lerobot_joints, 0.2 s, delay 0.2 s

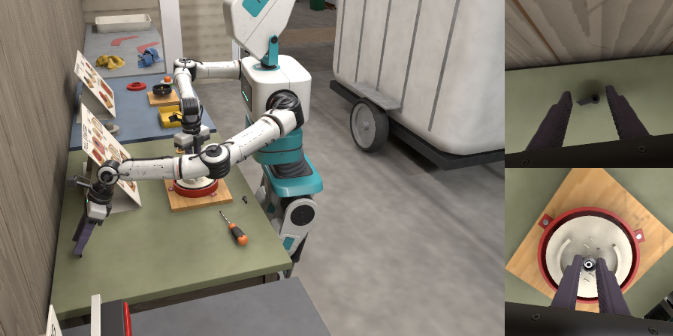R joints 96 -4 -96 90 -84 83 -33, 360 101 939, 0 0 -100, -81 -59 0, 22. L joints 75 33 -71 43 64 -60 19, 739 396 898, 49 8 -87, 16 -99 0, 52. Torso joints 376. Base. Camera 420 1500 1745, -17 -85 -50, -98 20 0
{"right_j1.pos": 96.0, "right_j2.pos": -4.2, "right_j3.pos": -96.3, "right_j4.pos": 89.8, "right_j5.pos": -84.0, "right_j6.pos": 83.2, "right_j7.pos": -33.0, "right_grip.pos": 17, "left_j1.pos": 75.0, "left_j2.pos": 33.3, "left_j3.pos": -70.6, "left_j4.pos": 42.9, "left_j5.pos": 63.8, "left_j6.pos": -59.7, "left_j7.pos": 19.4, "left_grip.pos": 41, "t1.pos": 376.0, "forward.pos": 0.0, "left.pos": 0.0, "turn_left.pos": 0.0}

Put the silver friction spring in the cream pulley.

{"right_j1.pos": 95.1, "right_j2.pos": -4.3, "right_j3.pos": -97.2, "right_j4.pos": 89.7, "right_j5.pos": -85.0, "right_j6.pos": 82.4, "right_j7.pos": -32.9, "right_grip.pos": 9, "left_j1.pos": 75.1, "left_j2.pos": 33.3, "left_j3.pos": -70.6, "left_j4.pos": 42.8, "left_j5.pos": 63.8, "left_j6.pos": -59.7, "left_j7.pos": 19.4, "left_grip.pos": 41, "t1.pos": 376.0, "forward.pos": -0.1, "left.pos": 0.0, "turn_left.pos": 0.0}
